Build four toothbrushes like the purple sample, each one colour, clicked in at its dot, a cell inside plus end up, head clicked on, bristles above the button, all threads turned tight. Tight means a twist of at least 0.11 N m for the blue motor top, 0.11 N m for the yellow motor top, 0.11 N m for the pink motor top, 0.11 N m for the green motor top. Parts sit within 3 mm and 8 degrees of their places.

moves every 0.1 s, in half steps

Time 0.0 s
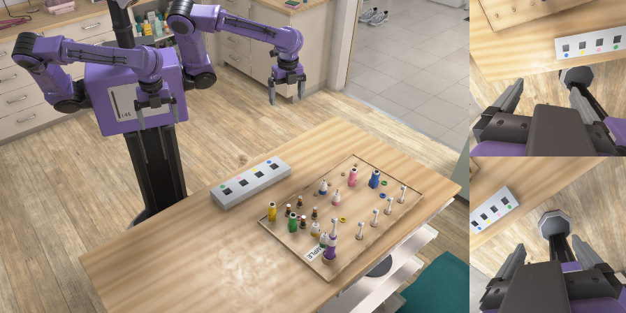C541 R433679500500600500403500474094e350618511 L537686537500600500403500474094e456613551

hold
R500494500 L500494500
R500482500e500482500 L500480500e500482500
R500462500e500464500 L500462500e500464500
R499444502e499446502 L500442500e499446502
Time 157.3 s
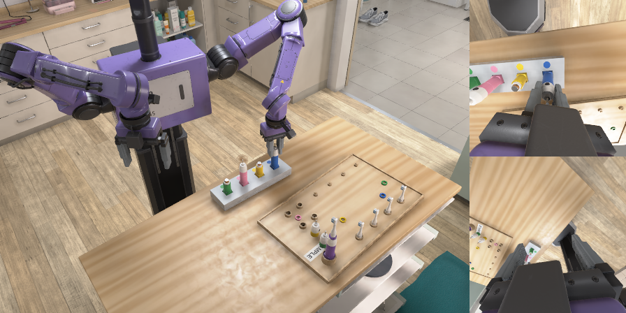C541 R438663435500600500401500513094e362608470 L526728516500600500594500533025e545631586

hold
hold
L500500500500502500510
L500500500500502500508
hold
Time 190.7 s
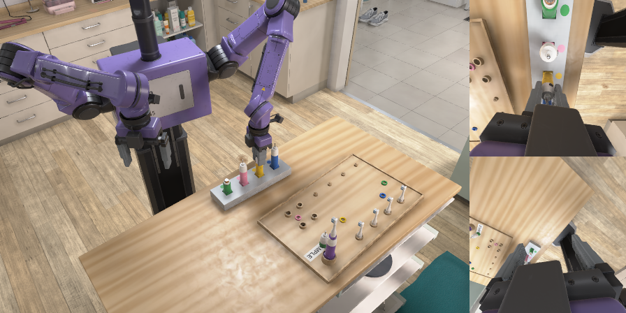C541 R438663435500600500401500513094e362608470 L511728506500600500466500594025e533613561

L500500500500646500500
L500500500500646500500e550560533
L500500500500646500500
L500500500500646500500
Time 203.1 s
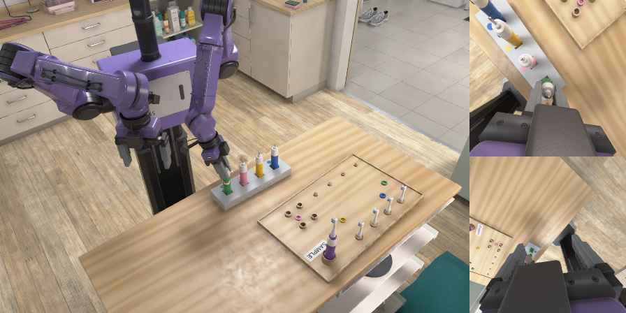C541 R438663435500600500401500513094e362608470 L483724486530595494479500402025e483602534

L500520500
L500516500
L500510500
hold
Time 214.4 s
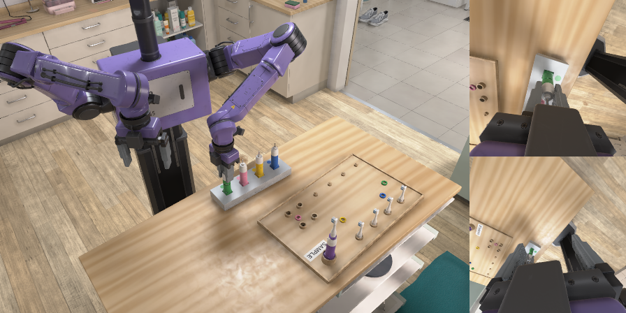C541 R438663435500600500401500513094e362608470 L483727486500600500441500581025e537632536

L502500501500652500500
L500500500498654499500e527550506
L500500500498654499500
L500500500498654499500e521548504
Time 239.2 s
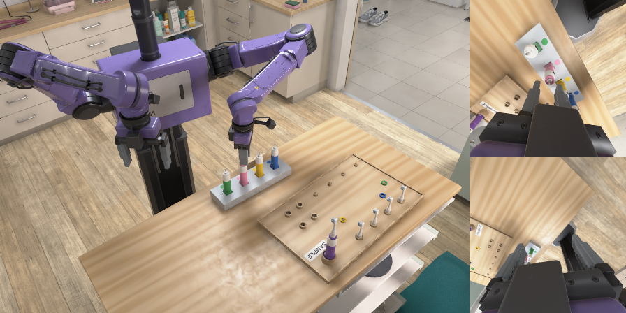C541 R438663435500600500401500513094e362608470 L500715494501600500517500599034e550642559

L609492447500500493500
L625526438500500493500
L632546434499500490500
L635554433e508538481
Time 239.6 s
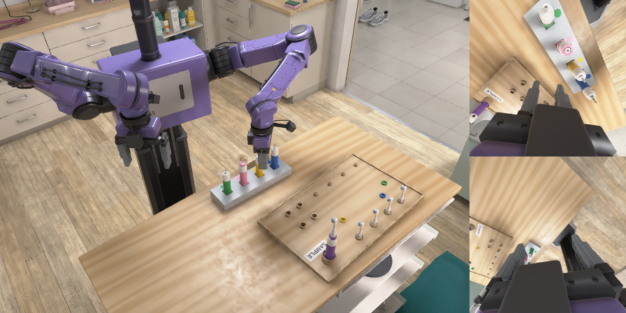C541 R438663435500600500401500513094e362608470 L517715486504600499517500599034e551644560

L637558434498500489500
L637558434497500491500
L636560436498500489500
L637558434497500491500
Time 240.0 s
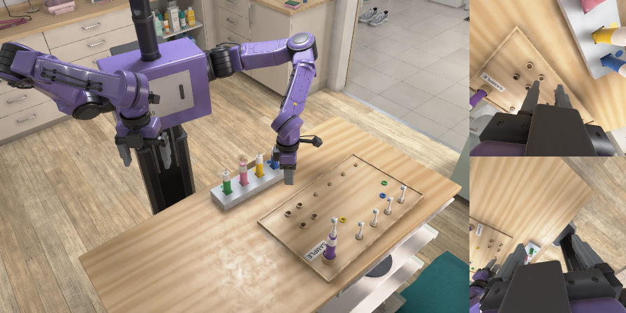C541 R438663435500600500401500513094e362608470 L537723475508600499517500599034e551649555

L635558433498500489500
L635558433497500491500e489540440
L635558433497500491500e485546432
L634558435497500491500e479552426
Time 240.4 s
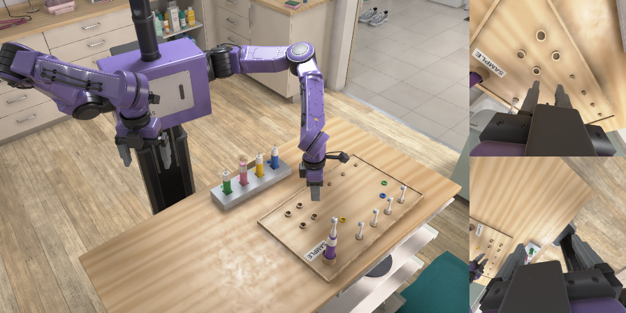C541 R438663435500600500401500513094e362608470 L557732465512599499517499599034e550654547

L631556436497500491500e471556421
L610552446497500491500e469554427
L585544458
L551534474
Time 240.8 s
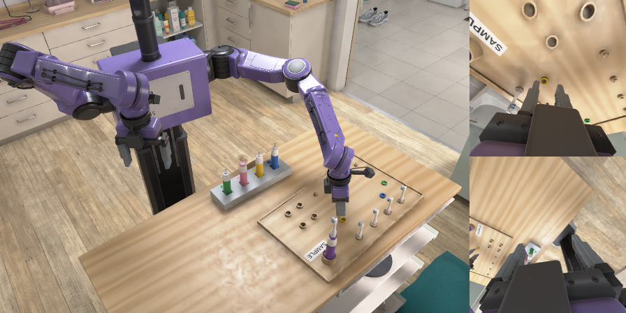C541 R438663435500600500401500513094e362608470 L575740456515599498517500599034e545662535

L526528486498500496500
hold
L502510497
hold
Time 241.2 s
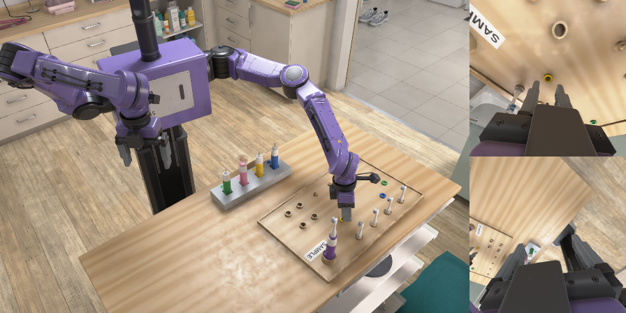C541 R438663435500600500401500513094e362608470 L579744454517599497517500599034e543665532

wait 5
L500500500
hold
hold
L500510500
L500520500
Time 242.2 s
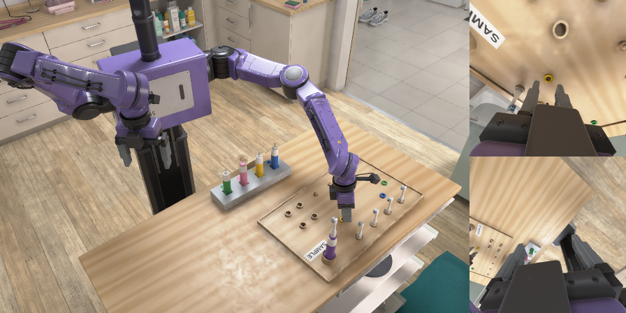C541 R438663435500600500401500513094e362608470 L579744454517598497517500599034e543665532

L500530500
L501530498
L499522497
hold
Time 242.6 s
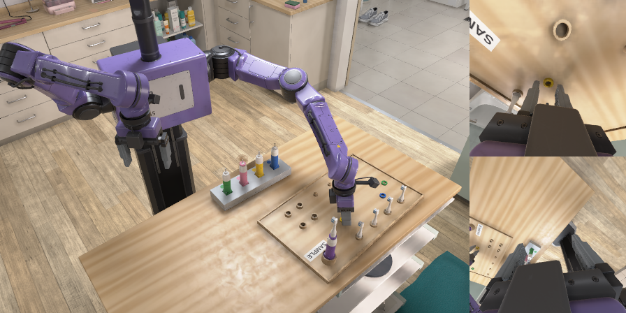C541 R438663435500600500401500513094e362608470 L579748454517599497517500599034e542667531

hold
L499502502500500500466
hold
hold
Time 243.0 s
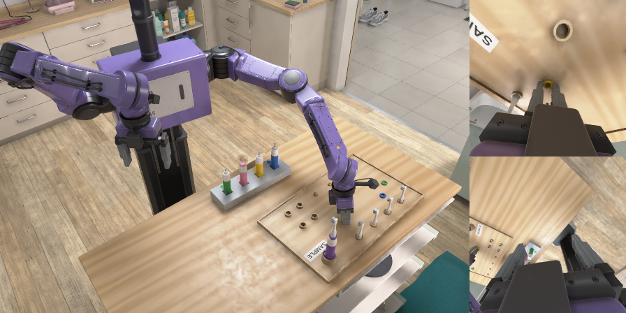C541 R438663435500600500401500513094e362608470 L579749454517598497517500599020e542668531

L500500500
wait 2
L486478510500496500500
L470458523500488500500
L443438546500476500500e537442568
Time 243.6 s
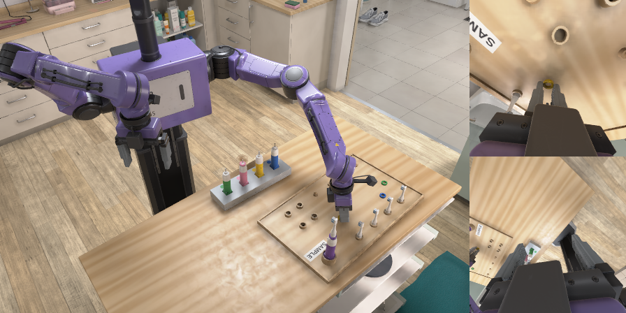C541 R438663435500600500401500513094e362608470 L577746456518598497514500599020e543666532

L419432569500464500500e539434579
L400430583502456501500e535434585
L390430590502452501500e528436585
L386432593502450501500
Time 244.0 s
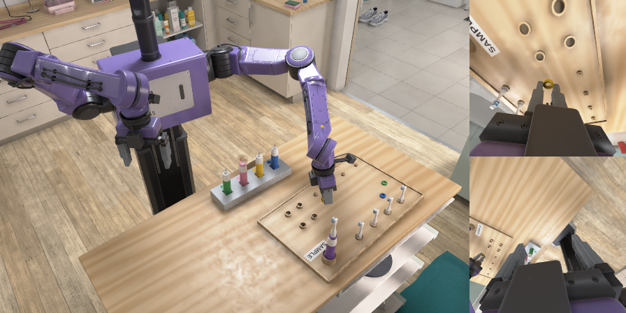C541 R438663435500600500401500513094e362608470 L562735467518598500492501600020e549655545

L384434592502450501500
L385434594503450502500
L383434593503450502500e504458563
L385434594503450502500e501460560
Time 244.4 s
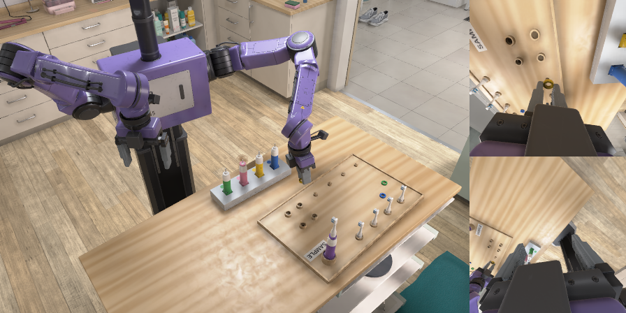C541 R438663435500600500401500513094e362608470 L545725481517598505467501594020e551647556

L385434594503450502500
L386434593502450501500
L384434592502450501500
L384442592502450501500
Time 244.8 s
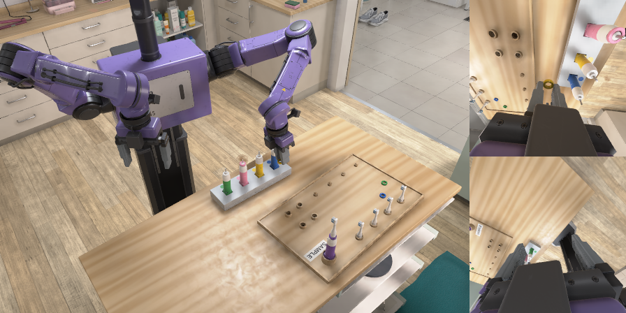C541 R438663435500600500401500513094e362608470 L528715495515598508444502583020e551641565

L389454588503452502500e490466537
L407478575503460502500
L431500557503470502500
L458516535502482501500
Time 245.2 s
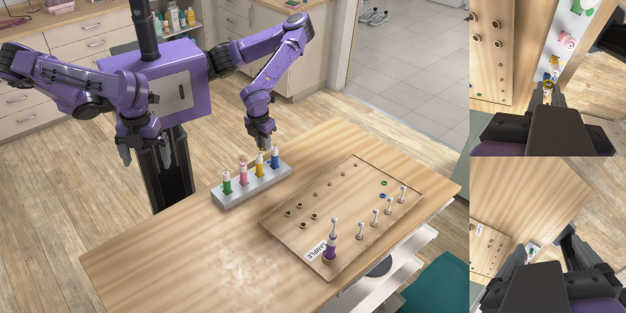C541 R437663435500600500401500513094e362608470 L515711506513598512428501570020e549637570

L478520519502490501500
L490516508
hold
hold
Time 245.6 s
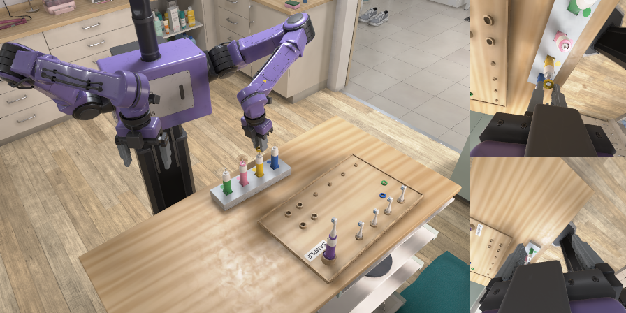C541 R438663435500600500401500513094e362608470 L513714508512598513426500568020e549637569

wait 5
L501500498
L503502499
L503506499
L503510499
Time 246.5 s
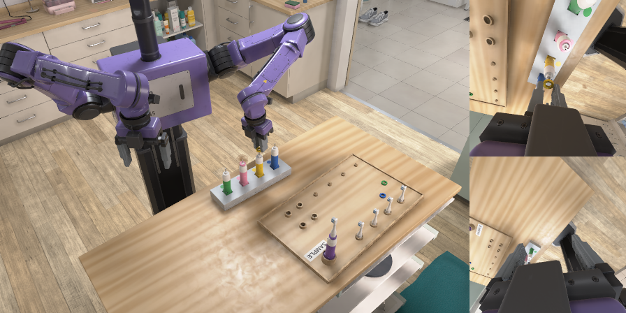C541 R438663435500600500401500513094e362608470 L513714508512598513426500568020e549637569

L500516500
L500522500
L498528499
L500530500
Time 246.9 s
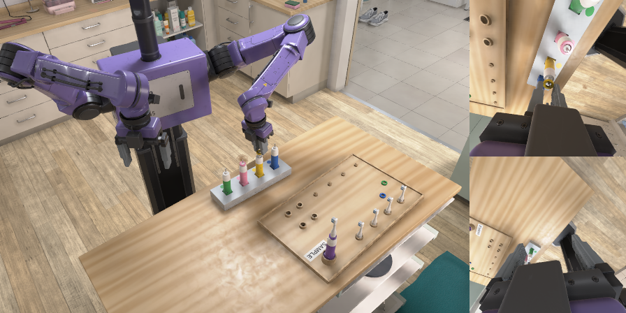C541 R438663435500600500401500513094e362608470 L513718508512598513426500568020e550638568

L500526500
L500520500
hold
hold
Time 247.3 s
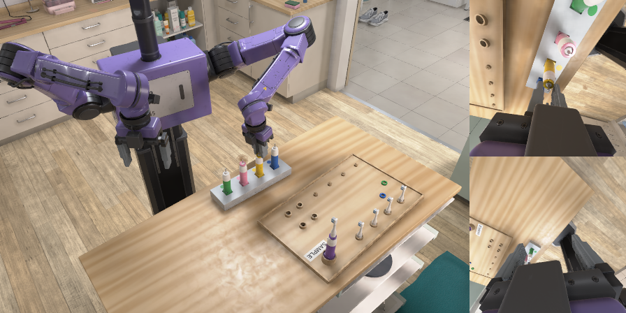C541 R438663435500600500401500513094e362608470 L513721508512598513426500568020e550639567

hold
hold
L500500500500500500510
hold
hold
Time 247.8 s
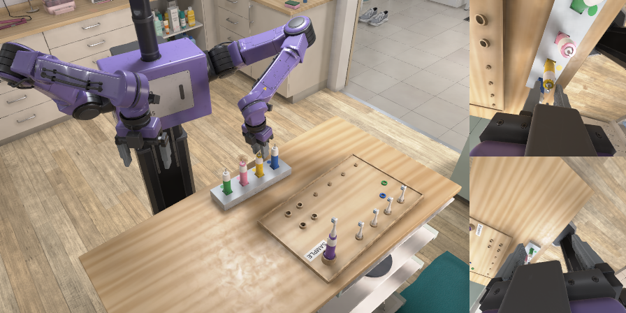C541 R438663435500600500401500513094e362608470 L513721508512598513426500568030e550639567

hold
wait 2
L500480500
L501460498500498500500
L511444491499494502500e497488519
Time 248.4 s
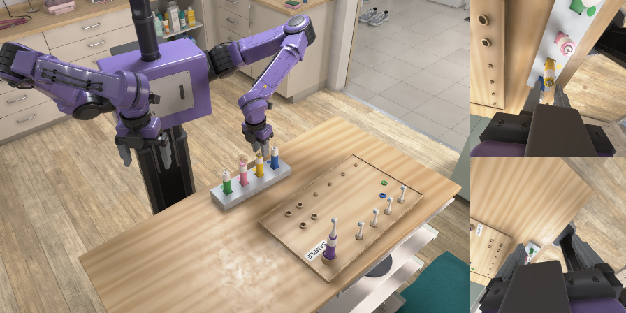C541 R438663435500600500401500513094e362608470 L513718508512598513426500567030e550638568

L524442478498490503505e498492518
L551466459494480506500
L575496444490472508500
L601522449487464508500
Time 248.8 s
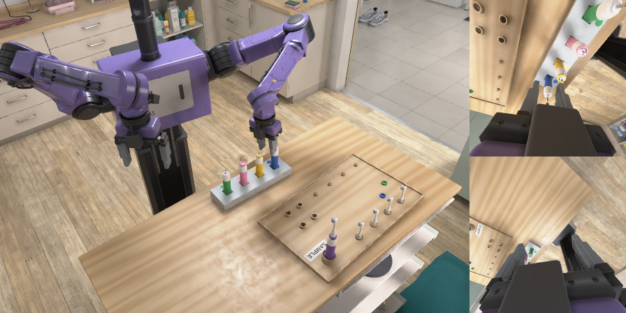C541 R437663435500600500401500513094e362608470 L521713501508599511420500560035e550638570

L621534462485460509500
L637540478483456508500
L646542489483454508500e514560552
L652544495481454507500
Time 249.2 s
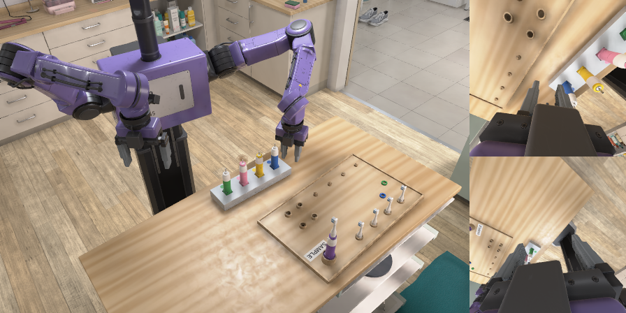C541 R438663435500600500401500513094e362608470 L540718497501600503408500540035e552645576

L655546494482452505500
L658546494481452504500
L658546494482452502500
L658544494480452501500
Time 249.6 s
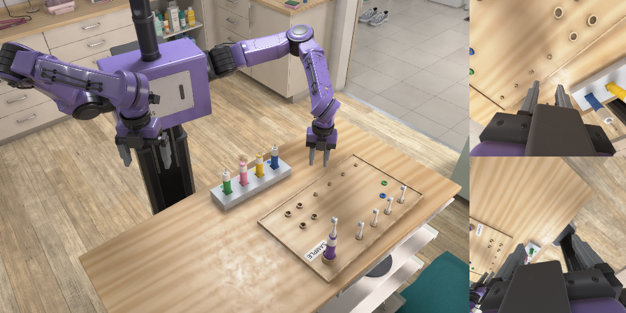C541 R438663435500600500401500513094e362608470 L564725496498600494401499516035e553651580

L659544495479454498500
L660544493479454498500
L660544493479454496500e507518468
L660542493479452496500e507520457
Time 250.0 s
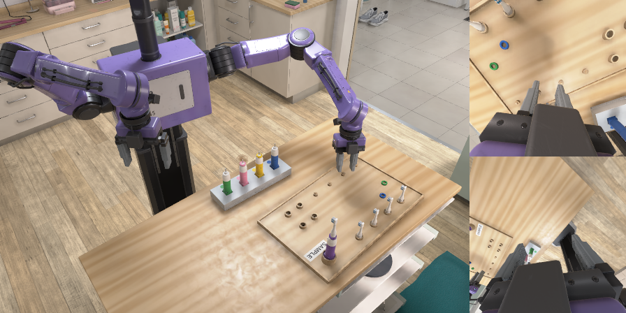C541 R438663435500600500401500513094e362608470 L588732494500599484400499492035e554653577

L660542493480452494500e505522446
L662542494481452492500e504530433
L658540494482454491500
L636536494484460492500
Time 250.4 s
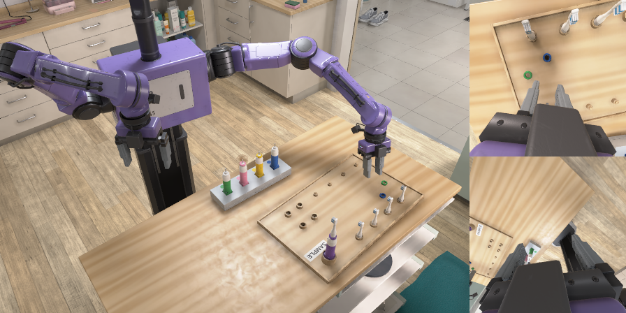C541 R438663435500600500401500513094e362608470 L611738493507597476405499468035e554657567

L604534495487470491500
L564528497490480493500
L534524499
L514516500
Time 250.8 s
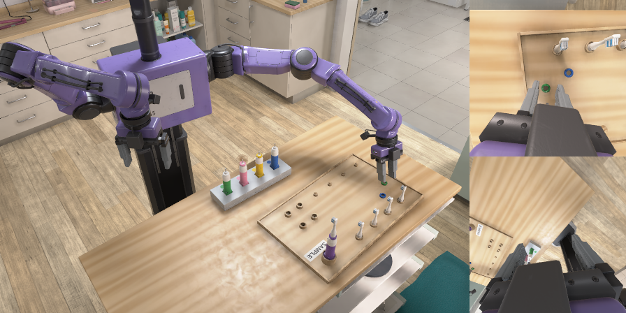C541 R438663435500600500401500513094e362608470 L622743493513595472409500458035e554663559

hold
L501504498
hold
hold
hold
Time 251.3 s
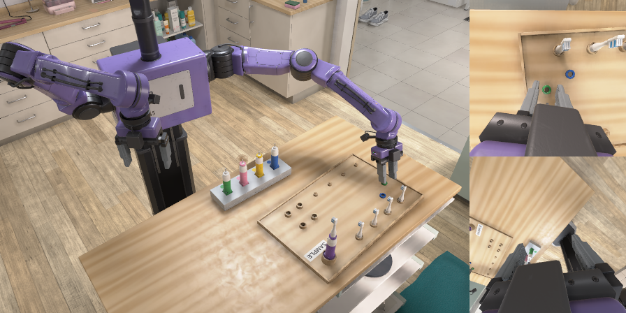C541 R438663435500600500401500513094e362608470 L622743492513595472410500457035e553664558

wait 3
L500510500
L498520499
L498528499
L500530500
